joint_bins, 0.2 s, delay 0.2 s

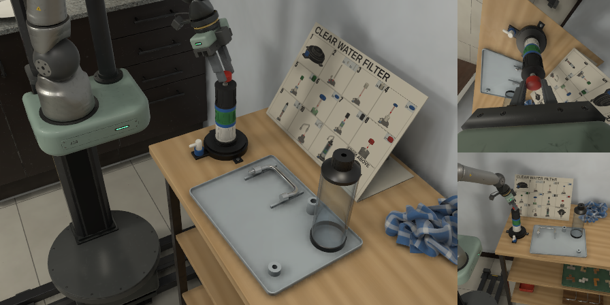R joints -37 2 17 121 -12 37 27, 329 350 237, 30 22 -93, -58 82 1, 31. Torso joints 536. Base. Camera 1289 -148 906, -67 35 -65, 47 88 0

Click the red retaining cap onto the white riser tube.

128 128 128 129 127 127 130 33 128 128 128 128
